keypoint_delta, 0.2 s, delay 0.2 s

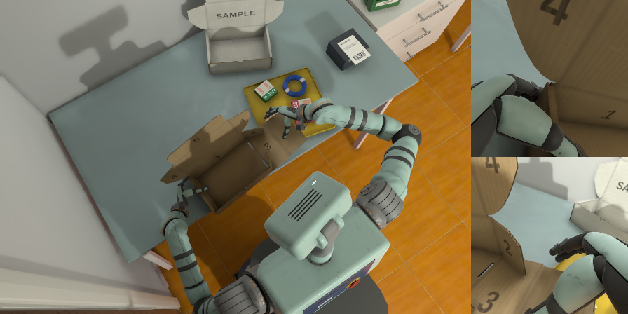R 109 1355 608, -42 84 -33, -60 1 80, 81, tips 13 -11 103, 18 89 104, 3 89 105. L -164 1423 427, 76 22 61, 64 -35 -68, 81, tips 22 12 102, 18 -89 104, 3 -89 105. Base. Camera 2256, -2 94 34, 100 2 0

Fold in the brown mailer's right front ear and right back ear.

R456502446524516517525517519i500500500m500500500 L499506501496501505505495496t490494501i500500500m500500500
